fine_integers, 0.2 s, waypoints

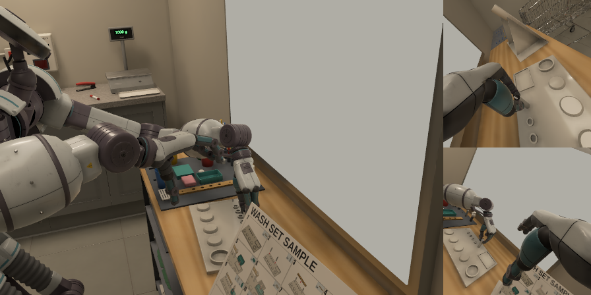R 568 -373 349, 39 25 -88, 75 46 47, 119, tips 21 -14 152, 30 130 154, 6 130 155. L 752 -119 83, 0 -2 -100, -18 98 -2, 2, tips 24 -43 153, 24 -74 154, 9 -56 79. Base. Camera 488 -1261 762, 16 92 -36, 98 -19 -5
56833,-37274,34890,13877,24876,6209,11900,2130,-1361,15190,2989,12960,15360,578,13027,15451,75211,-11867,8265,-2871,31268,-367,177,2426,-4265,15317,2440,-7394,15441,885,-5571,7884,0,0,0

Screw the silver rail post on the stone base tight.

56802,-37300,34871,13876,24875,6215,11900,2125,-1353,15192,2996,12954,15362,572,13023,15453,75108,-11897,8364,-2461,31306,-367,0,2549,-7658,13897,2987,-4211,13957,886,-5491,7941,0,1,0
